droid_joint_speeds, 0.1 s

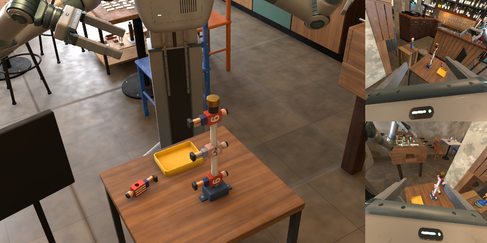R joints 54 63 -29 116 -55 72 -35, 504 -208 499, 7 88 -47, 100 -8 -1, 128. L joints -13 51 69 130 -63 87 5, 373 444 499, 68 -64 -36, -53 -76 37, 128. Torso joints 767. Base. Camera 1564 -153 978, -80 8 -59, 15 99 -6

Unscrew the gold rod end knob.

[0.00, 0.00, 0.00, 0.00, 0.00, 0.00, 0.00, 0.00, 0.00, 0.00, 0.00, 0.00, 0.00, 0.00, 0.00, 0.00, 0.000, -0.048, 0.241, -0.26]
